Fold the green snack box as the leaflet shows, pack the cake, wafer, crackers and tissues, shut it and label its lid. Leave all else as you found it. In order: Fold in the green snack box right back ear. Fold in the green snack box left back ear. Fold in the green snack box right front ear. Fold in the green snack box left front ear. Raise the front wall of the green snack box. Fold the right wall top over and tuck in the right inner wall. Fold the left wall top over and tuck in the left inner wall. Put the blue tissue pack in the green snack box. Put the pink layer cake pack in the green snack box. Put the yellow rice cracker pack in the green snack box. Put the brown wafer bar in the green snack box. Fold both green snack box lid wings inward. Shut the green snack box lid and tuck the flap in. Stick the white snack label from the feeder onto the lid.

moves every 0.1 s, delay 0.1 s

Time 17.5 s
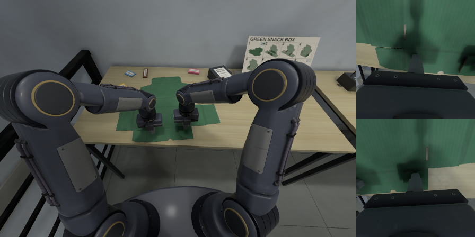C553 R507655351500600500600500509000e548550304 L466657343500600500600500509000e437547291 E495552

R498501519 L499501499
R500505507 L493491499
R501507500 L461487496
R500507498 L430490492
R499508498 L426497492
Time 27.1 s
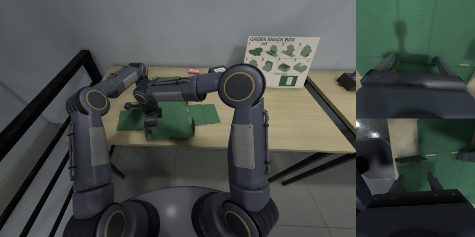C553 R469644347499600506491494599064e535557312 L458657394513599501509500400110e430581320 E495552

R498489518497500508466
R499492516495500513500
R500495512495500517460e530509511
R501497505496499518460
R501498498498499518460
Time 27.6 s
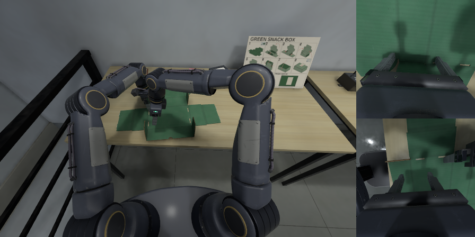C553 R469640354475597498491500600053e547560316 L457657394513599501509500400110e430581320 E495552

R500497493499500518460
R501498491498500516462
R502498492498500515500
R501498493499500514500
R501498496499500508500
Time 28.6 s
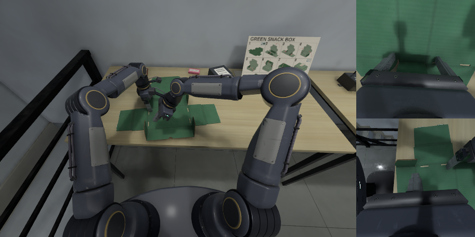C553 R469639349445584495491500600000e565563315 L457657394513599501509500400110e430581320 E495552

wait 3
R499501500
hold
R500500500
hold
hold
R500502495501500495540
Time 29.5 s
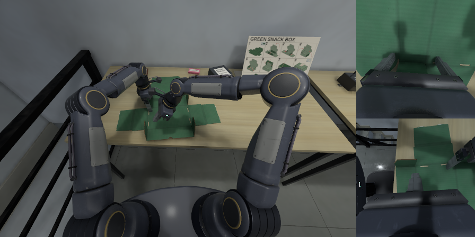C553 R469639349446584495491500600000e565563316 L457657394513599501509500400110e430581320 E495552

R500504491502501490540
R500504489503501489540
R500504490503500489540
R501504490503500488540
R501504489503501487536
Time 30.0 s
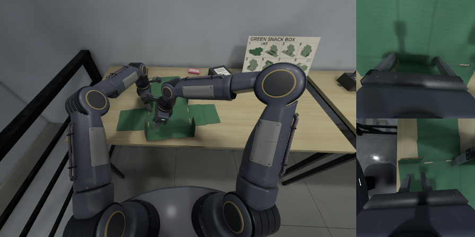C553 R470641344464593500492497600042e555556311 L457657394513599501509500400110e430581320 E495552

R501504489503501487500
R500504489503500488500
R500504489502500488500
R501505490502500487500
R502505491503500487500
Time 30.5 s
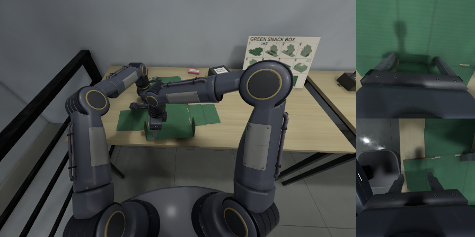C553 R470644338487599505491494599064e543553308 L457657394513599501509500400110e430581320 E495552

R501506491503501489500
R500513493502501492500
R500520496501500496500
R500523499
R500522501
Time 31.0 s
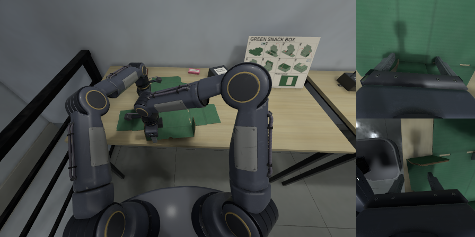C553 R470652335499600508491492599064e535554309 L457657394513599501509500400110e430581320 E495552

R499513505
R500505508
R500500511
R499499510
R499497506
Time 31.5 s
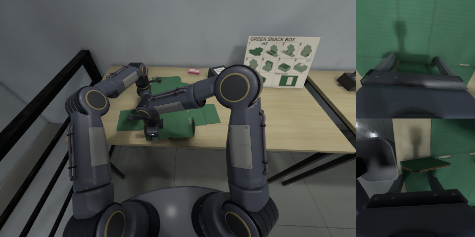C553 R470656339499600507491492599065e533557311 L457657395513599501509500400110e430581320 E495552

R499493507
R499488508
R499485509
R499482512
R498480515
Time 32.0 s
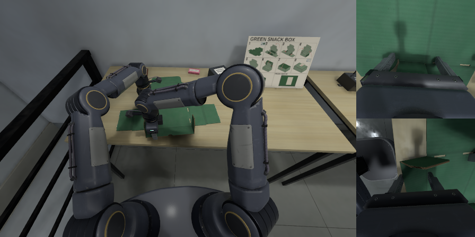C552 R470649341499600507491493599065e535556311 L457657395513599501509500400110e430581321 E495552

R498481518
R498483519500500501500
R498487520498500504500
R498490520496500508466
R499493518495500513500
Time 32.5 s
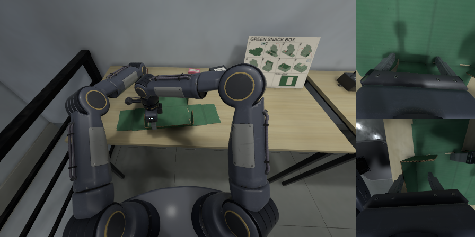C553 R469642349496600504491495599064e536557312 L458657394513599501509500400110e430581320 E495552

R499495514495500517460
R500496507496500518460
R501497499498500518460
R502497495499500518460
R502497493499500517460
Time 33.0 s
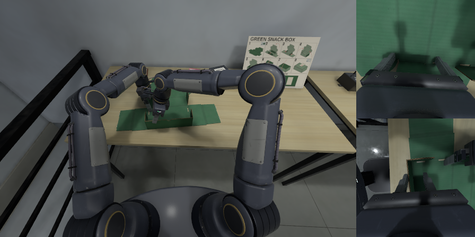C553 R469640352463593496491500600026e553560315 L457657394513599501509500400110e430581320 E495552

R502497493499500516500
R501497495499501514500
R501498499500501508500
hold
hold
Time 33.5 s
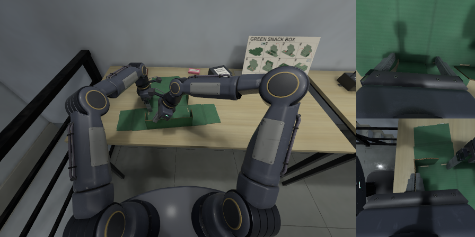C553 R469639349446584495491500600002e563562315 L457657394513599501509500400110e430581320 E495552

hold
R500503500
R500507500 L500515498
R500508500 L499503497500500502500
L496490496499500504480
L489480495499500508500
L485475495500500511500
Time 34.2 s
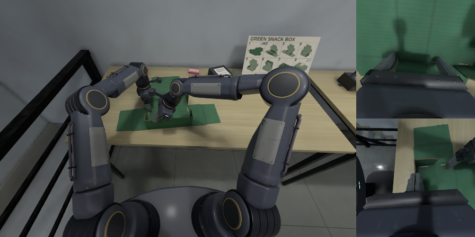C553 R469639349445584495491500600002e564562314 L456654393509600500509499400110e432578318 E495552

L491484491500500508500
L498493487
L501493485
L502490485497501500500
L503488483494501499500
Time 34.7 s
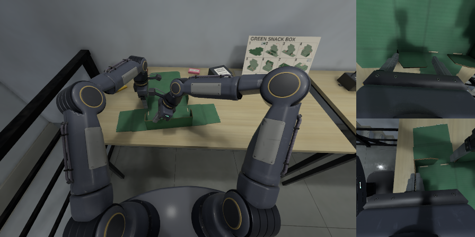C553 R469639349445584495490500600002e564562314 L452646389499600502510502400091e431571314 E495552

L503487481492500499500
L503488479491500499500
L503490479490501499500
L503493478491501499500
L503496477
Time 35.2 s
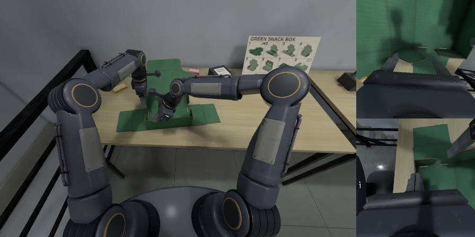C553 R469639349445584495491500600002e564562314 L453638382500600492509492401091e431567311 E495552

L503499476
L502502477498500500500
L502506478501500500500
L502509479503500500500
L501512481504500500500
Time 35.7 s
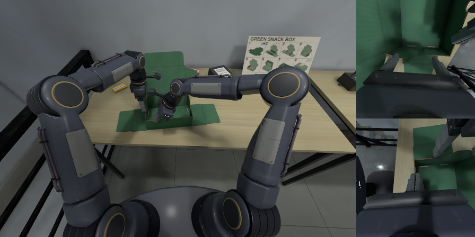C553 R469639349445584495491500600002e564562315 L455637372500600495509495401090e427558303 E495552

R500508500500500499522 L501513484504500500500
L500513490
L500512495
R500506501 L499511498
R500504501
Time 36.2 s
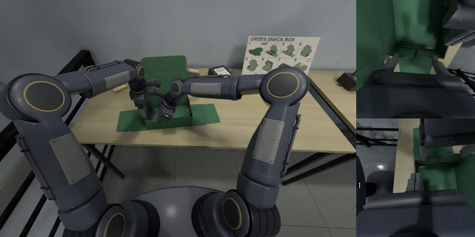C552 R469640350446584495490500600011e564563316 L455639367500600502509502400089e425555298 E495552

R499493499 L499511499
R501486499
R508480500
R516475502500501500476
R528468505499504499500e519488481
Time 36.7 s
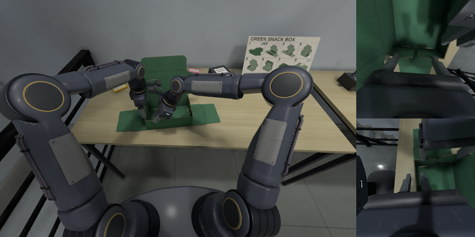C553 R471636349446584495491500600024e565560313 L455639367500600502509502400089e425555298 E495552

R539467508498509496500e520484475
R552478514494522489500e512480470
R564492519491534483500
R568499520490538481500 L499511499497500500500
R569500521490539480500
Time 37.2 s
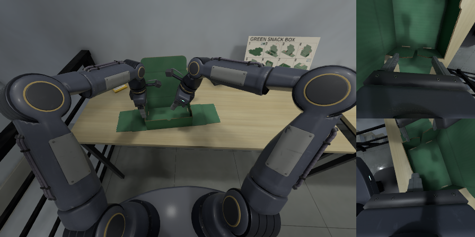C553 R499623357462592505530507595000e572550297 L455639367500600502509502400089e425555298 E495552

R570501521489540480500
R570503521490541480500
R566506522492537484500
R561511523494533489500
R556517525496529494500
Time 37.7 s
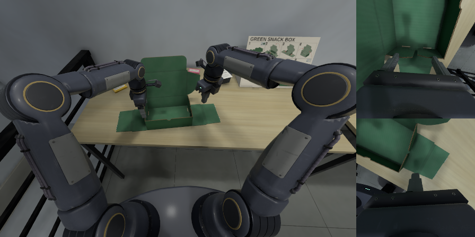C553 R536625368496600502587502549000e569550299 L455639367500600502509502400089e425555298 E495552

R551521525499526498500
R544528522500522499500
R532534517501517500500
R517540510501510500500
R506543504
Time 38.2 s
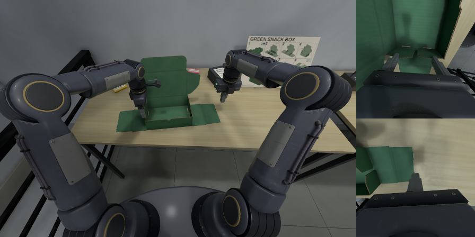C553 R558637379499600500599501512000e572556306 L455639367500600502509502400089e425555298 E495552

R500539501e505514512
R500531500
R499517499
R499505499
hold
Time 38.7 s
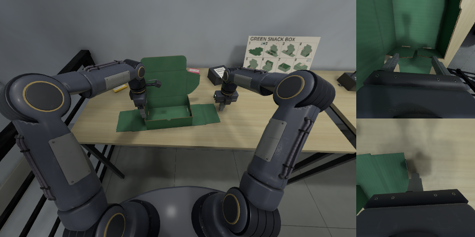C553 R560655380500600500600500509000e574562311 L455639367499600502509502400089e425555298 E495552

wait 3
R499499500
hold
R499499499
R499499499
hold
hold
R499505503500499500500 L499512497497500500491
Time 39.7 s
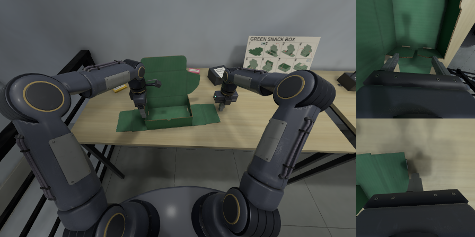C553 R559655380500600500600500509000e574562311 L455639367500600502509502400089e425555298 E495552

R498510506500498500500 L499514495
R496507504
R493501500500499500500
R490501499
R489500499
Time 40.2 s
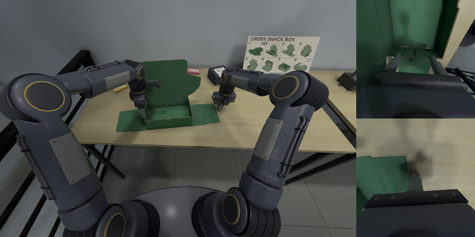C553 R557658381500600500599500511000e573564313 L455639366500600500509500400080e425555298 E495552

R492497499
R495493499500500501500
R494487499499500508500
R493484499498500515500
R489483498498500519500
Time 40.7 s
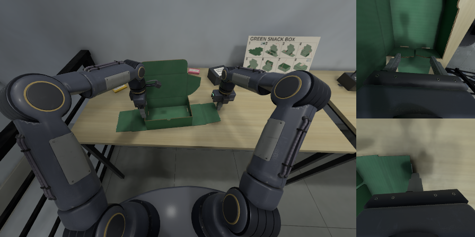C553 R556654381493600499599507511000e573563312 L455639366500600500509500400080e425555298 E495552

R485483498498500520500
R480485497499500518500
R475488497501500517500
R471493496504501515500
R473495496507503510500
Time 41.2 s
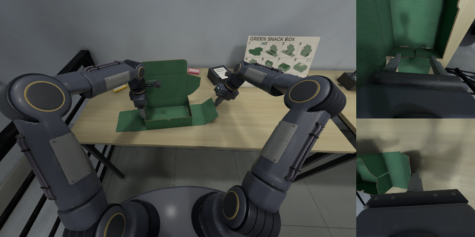C553 R548646381461592499592538510000e582565309 L455639366500600500509500400080e425555298 E495552

R473481496509505506500
R472467496511505502520
R467465495511504497500
R465472495511504492540
R464481495511503489540
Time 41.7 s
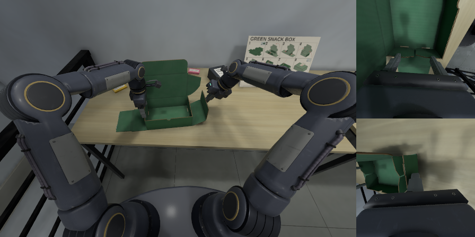C553 R531633379462590522592537510013e578552297 L455639366500600500509500400080e425555298 E495552

R464490495510503486540
R466499495510503485538
R469505495511502485538
R475510496511501485500
R482515498510500485500
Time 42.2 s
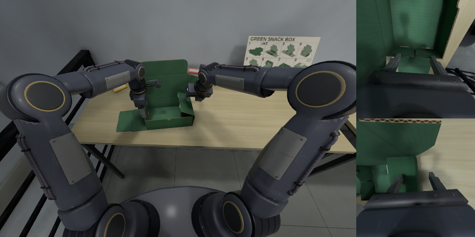C553 R514633377487590541599509511080e561545294 L455639366500600500509500400080e425555298 E495552

R492525499507500490500
R503534500503500497460
R506534500500500499460e495508515
R504528500499500499460e496508514
R502515500e496504507
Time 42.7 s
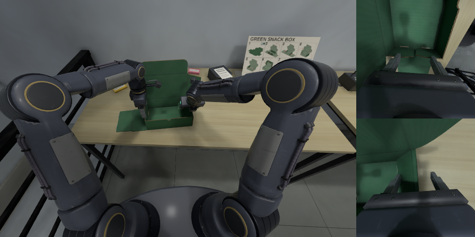C553 R513648377494588547599500511069e553548300 L455639366500600500509500400081e425555298 E495552

R502505500500500500460
R501500500501500500460
R501500500500500499468
L499512499
R501500500500500500500
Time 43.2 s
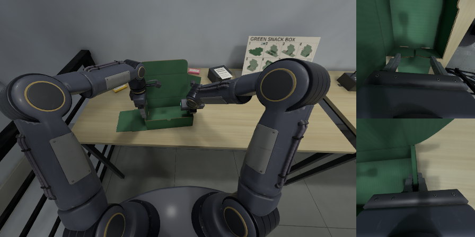C553 R514650377495588546599500511009e553548301 L455639366500600500509500400080e425555298 E495552

R500504500
R500508500
R500513499
R500517499 L499512499500500501505
R500518499 L500512499
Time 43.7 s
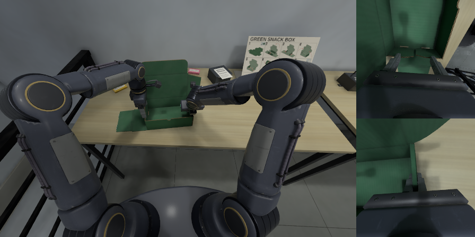C553 R514653377495588547599500511010e551549303 L455639366500600500509500400080e425555299 E495552

R500517499 L501512499
R500518499 L504512500500500500500
R500518499 L506512500
R500516500
hold
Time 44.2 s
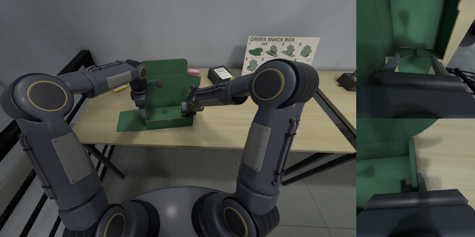C552 R514655377495589545599500511010e551550304 L456639366499600500509500400085e426555299 E495552

hold
R500515501
hold
hold
L501497498500499500500
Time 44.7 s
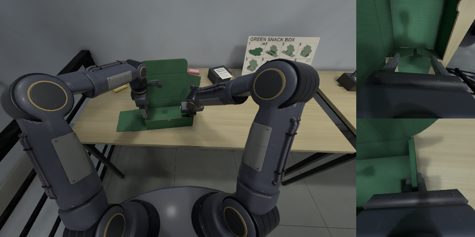C552 R514655377495590544599500511010e551550305 L456639366499600500509500400085e426555299 E495552

L497482496500495500460
L474475493500484500460
L451479490500473500460
L441490490500466500500
L445500493500464500460
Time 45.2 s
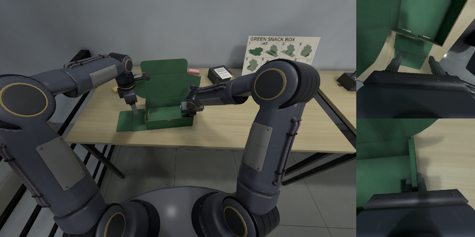C553 R514655376495590544599500511010e552550304 L442631362499600500538500408066e423551292 E495552

L452508498500457500460
L460514501500451500460
L464518505500447500460
L466522506500449501460
L471528505500457501500
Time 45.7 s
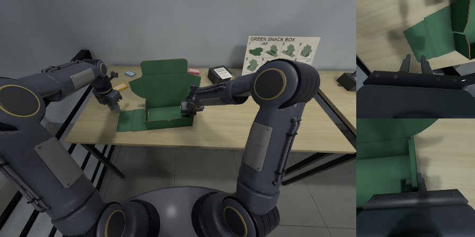C553 R514655376495590544599500511010e552550304 L416639363500600499598500480013e418552291 E495552

L478533504501467500500
L488535503501482500500
L495536501
L500525500500499501500
L502514499
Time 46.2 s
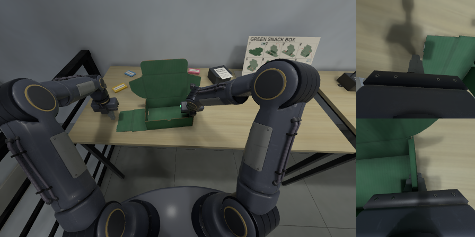C553 R514655376495590544599500511010e552550304 L410656364500600499599500512000e417558298 E495552

L505505500e498502501
L507501501
L510500501
L511500501
L508496501
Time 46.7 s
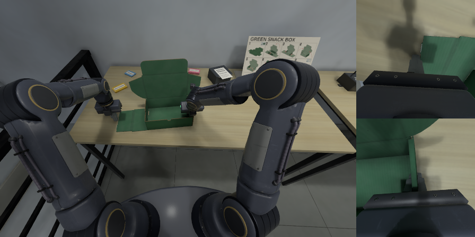C553 R514655376495590544599500511010e552550304 L413658365499600500599501512000e417558298 E495552

L504492500500501498500
L505488500501501491500
L507485501502500485500
L510483501502500482500
L514483502503500481500
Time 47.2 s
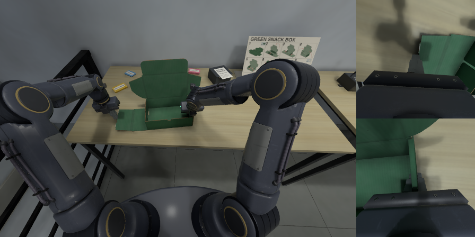C553 R514655376495590544599500511010e552550304 L415651365517599502598483512000e412558295 E495552

L520485502504500482500
L525487503505500483500
L529493504507499487500
L527495504509497492500
L528481503511495496500
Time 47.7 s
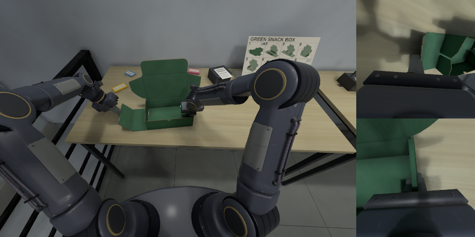C553 R514655376495590544599500511010e552550304 L425646366540591513590458511000e407557289 E495552

L530468503511495500520
L533467503510496505500
L535473504509496510540
L535483504507497514540
L536490504507497516540
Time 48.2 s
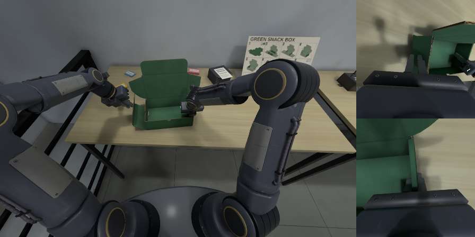C553 R514655376495590544599500511010e552550304 L442631368527591532594468511023e417546279 E495552

L534499504507498517540
L531505504507498518540
L526511503507499518528
L519516502507500516500
L507526501504500510500
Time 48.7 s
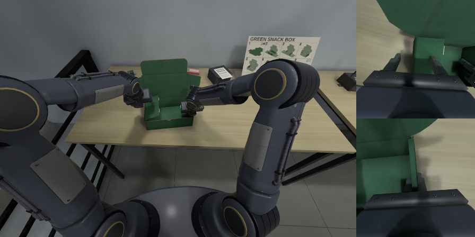C553 R514655376495590544599500511010e552550304 L457635370497589545599497512080e435542281 E495552

L497535499501500504460
L493535499500500501460
L495527499500500501460
L497515500
L499505500500500500460
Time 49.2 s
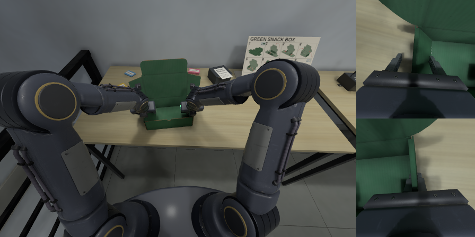C553 R514655376495590544599500511010e552550304 L456649370494588547599500512059e441545288 E495552

L499500500500500500460
L499499500500500501464
hold
hold
L498501500
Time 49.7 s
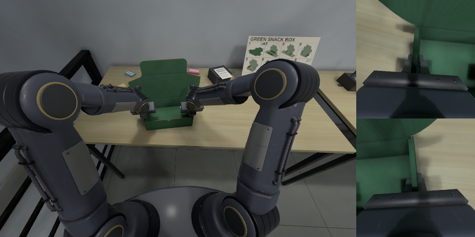C552 R514655376494590544599500512010e552550304 L456649370495588547599500512012e441545288 E495552

hold
hold
L500503500
L501504501
L501508501
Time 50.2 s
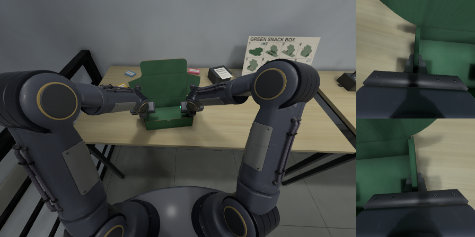C552 R514655376494590544599500512010e552550305 L455649370494588547599500512011e441545288 E495552

L501512501
L501516500
L501518500
L502516500
L502515500
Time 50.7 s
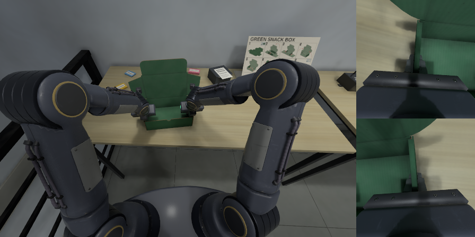C552 R513655376494590544599501512010e552550305 L455654370494588547599501512010e443546291 E495552

L501516500
L501517500500500500500
hold
R502514502504501500519 L501516501502500500518
hold
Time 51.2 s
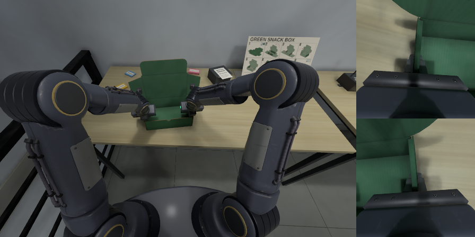C552 R513655377494590544599501512010e552550305 L455655370494589544599500512010e442547292 E495552

L501515502
hold
hold
hold
hold
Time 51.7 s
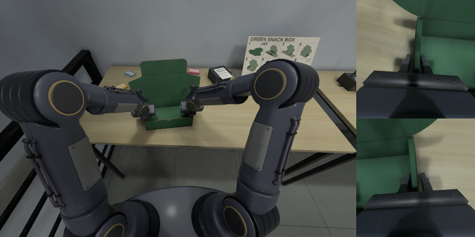C552 R513655376494590543599501512029e552550305 L456655369496590544599499511028e440547292 E495552

hold
R502500503505500500500 L500501502
R502484503504500499500 L500486501
R503463500502500499500 L499465498501500502500
R503449494498500500540 L498451493497500501540
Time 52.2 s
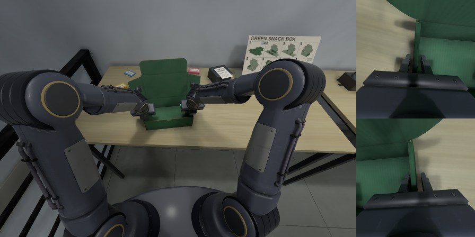C553 R514650376495590543599500512029e553549302 L455650368495590544599500512028e440546288 E495552

R503456492497500500540 L496458493497500500540
R501467495497499500540 L493469495497500499540
R500473497497499500540 L491475496497500499540
R501472497497500499540 L488476495498500500540
R501468497498500500540 L476474495499500500540
